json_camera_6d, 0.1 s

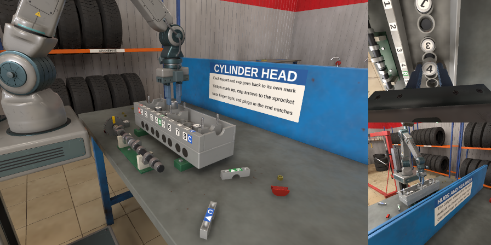R -39 -81 778, 1 94 35, 82 -21 53, 31. Base. Camera 1156, -1 -94 -34
{"arm": {"position": [-0.039, -0.081, 0.778], "rotation": [-0.569, -0.279, 0.773, 0.822, -0.206, 0.531], "gripper": 0.031}, "base": [0.000, 0.000, 0.000]}

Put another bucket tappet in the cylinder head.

{"arm": {"position": [-0.038, -0.062, 0.784], "rotation": [-0.577, -0.277, 0.769, 0.817, -0.217, 0.535], "gripper": 0.000}, "base": [0.000, 0.000, 0.000]}
